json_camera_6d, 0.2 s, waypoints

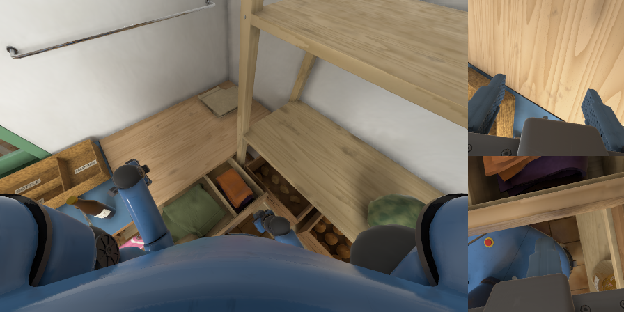R 112 307 805, -26 20 95, 80 -51 32, 0. L -411 75 711, -35 5 94, 50 86 14, 93. Base. Head 0 58. Camera 1592, 0 -53 -85
{"right": {"position": [0.112, 0.307, 0.805], "rotation": [-0.546, -0.837, 0.027, 0.797, -0.510, 0.323], "gripper": 0.000}, "left": {"position": [-0.411, 0.075, 0.711], "rotation": [0.795, -0.515, 0.320, 0.498, 0.856, 0.139], "gripper": 0.093}, "base": [0.000, 0.000, 0.000], "head": [-0.001, 1.012]}

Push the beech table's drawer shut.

{"right": {"position": [0.111, 0.306, 0.806], "rotation": [-0.546, -0.837, 0.026, 0.798, -0.510, 0.323], "gripper": 0.000}, "left": {"position": [-0.411, 0.075, 0.711], "rotation": [0.795, -0.515, 0.320, 0.499, 0.856, 0.137], "gripper": 0.093}, "base": [0.000, 0.000, 0.000], "head": [-0.001, 1.012]}
